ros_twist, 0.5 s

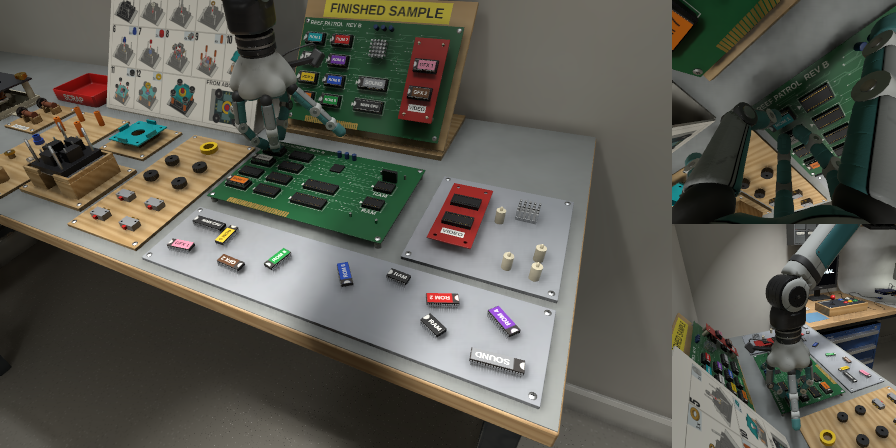R 629 343 38, 0 0 -100, -93 -37 0, 22, tips 0 -19 146, 113 -37 129, 12 16 146, -11 15 146, -112 -37 130. Camera 269 -257 406, 48 60 -64, 74 -67 -7

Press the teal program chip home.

twist: {linear: {x: 0.016, y: 0.013, z: 0.000}, angular: {x: 0.00, y: 0.00, z: 0.00}}
gripper: {position: 0.014}
thumb: {thumb_x: 0.000, thumb_y: 0.008, thumb_z: 0.001}
index: {index_x: 0.000, index_y: 0.000, index_z: 0.000}
middle: {middle_x: -0.006, middle_y: -0.008, middle_z: 0.000}
ring: {ring_x: 0.002, ring_y: -0.003, ring_z: 0.000}
little: {little_x: 0.000, little_y: 0.000, little_z: 0.000}
